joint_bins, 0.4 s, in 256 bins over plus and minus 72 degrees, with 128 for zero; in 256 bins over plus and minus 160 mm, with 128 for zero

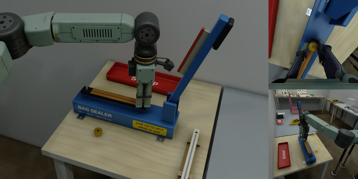R joints 1 102 89 88 78 92 -5, 617 -400 106, 1 0 -100, -99 -10 -1, 26. Torso joints 618. Base. Camera -114 -377 736, 77 0 -63, 3 -100 3

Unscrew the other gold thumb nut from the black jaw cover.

128 133 133 128 123 124 51 35 128 128 128 128
